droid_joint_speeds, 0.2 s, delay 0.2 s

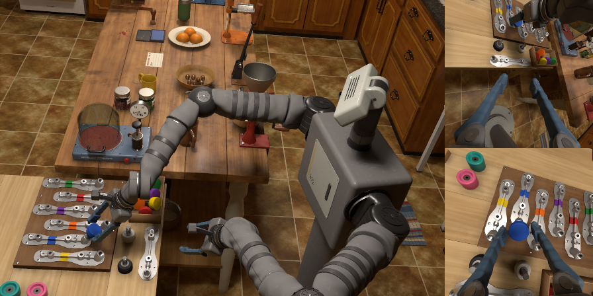R joints 96 17 -123 72 84 -60 -106, 758 -151 30, 56 -12 -82, 14 -96 23, 56. L joints 102 42 -115 129 -141 42 77, 485 10 122, 40 -58 -70, -45 -80 40, 53. Camera 712 994 1346, -22 -73 -65, -97 21 9

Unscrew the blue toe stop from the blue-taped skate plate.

[-0.08, 0.04, 0.14, -0.01, -0.06, -0.08, 2.22, 0.54, 0.00, 0.00, 0.00, 0.00, 0.00, 0.00, 0.00, 0.57]
